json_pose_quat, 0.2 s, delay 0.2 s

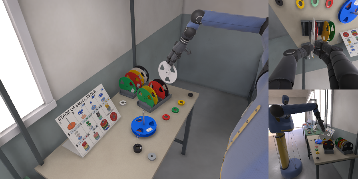R 668 -600 360, 39 8 -92, 24 95 18, 0, tips 0 -9 176, 15 10 178, -15 10 178. Base. Camera 208 611 1040, 45 -68 -58, -85 -52 -4
{"arm": {"position": [0.668, -0.600, 0.360], "rotation": [0.192, 0.135, 0.970, 0.066], "gripper": 0.000, "thumb": [0.000, -0.009, 0.176], "index": [0.015, 0.010, 0.178], "middle": [-0.015, 0.010, 0.178]}, "base": [0.000, 0.000, 0.000]}

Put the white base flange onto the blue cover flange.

{"arm": {"position": [0.654, -0.499, 0.341], "rotation": [0.226, 0.177, 0.913, 0.291], "thumb": [0.000, 0.019, 0.160], "index": [0.015, -0.014, 0.166], "middle": [-0.015, -0.013, 0.167]}}
